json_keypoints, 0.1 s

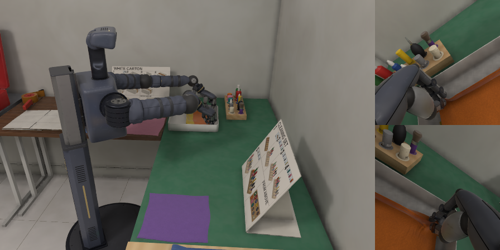R 654 35 38, 14 4 -99, 86 -51 10, 0, tips 15 35 123, 23 46 124, 5 51 122, -10 43 56, -22 42 51. L 759 206 40, 4 -14 -99, -86 50 -10, 0, tips 16 -32 123, 24 -44 124, 6 -42 123, -10 -43 56, -22 -42 51. Base. Camera -164 -1378 842, 38 81 -45, 90 -43 -1
{"right": {"points": [637.8, 30.5, 156.3, 645.9, 40.1, 36.5, 663.0, 30.0, 38.5], "thumb": [14.8, 34.9, 123.4], "index": [23.0, 45.9, 124.1], "middle": [5.0, 50.8, 122.4], "ring": [-10.4, 42.5, 56.0], "little": [-21.9, 41.8, 51.0]}, "left": {"points": [754.1, 222.5, 158.2, 750.1, 210.6, 38.5, 767.4, 200.7, 40.6], "thumb": [15.6, -32.4, 123.2], "index": [24.0, -44.4, 123.7], "middle": [5.6, -42.5, 123.1], "ring": [-10.4, -42.6, 55.9], "little": [-22.0, -42.0, 50.9]}, "base": [0.0, 0.0, 0.000]}

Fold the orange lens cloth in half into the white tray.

{"right": {"points": [638.0, 30.3, 156.7, 646.1, 39.8, 36.9, 663.2, 29.7, 38.9], "thumb": [15.8, 35.9, 122.4], "index": [24.0, 56.9, 125.1], "middle": [6.0, 60.8, 124.4], "ring": [-10.4, 41.5, 59.0], "little": [-21.9, 40.8, 54.0]}, "left": {"points": [754.2, 222.8, 158.4, 750.2, 211.0, 38.7, 767.5, 201.1, 40.7], "thumb": [15.7, -35.4, 122.2], "index": [25.0, -55.4, 124.7], "middle": [6.6, -57.5, 124.1], "ring": [-10.4, -41.6, 58.9], "little": [-21.0, -41.0, 53.9]}}
